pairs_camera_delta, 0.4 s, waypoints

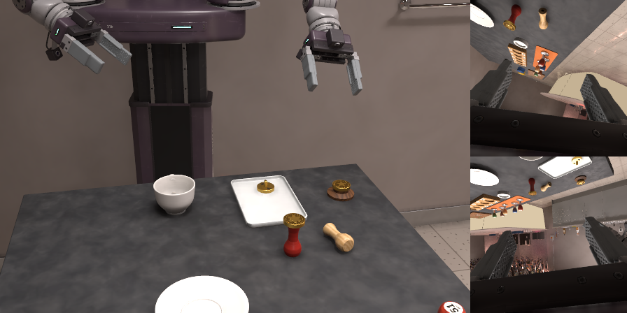R -258 -199 1104, 77 63 -8, 35 -32 88, 94. L 211 -150 1126, 8 91 -40, 95 5 30, 94. Camera 610, 0 -90 -44

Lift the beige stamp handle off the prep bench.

R: position x=+0 y=+1 z=-1 rotation rx=+0.0 ry=+0.0 rz=-0.1 | L: position x=-15 y=+140 z=-60 rotation rx=+20.1 ry=-1.1 rz=-0.6 grip=-29
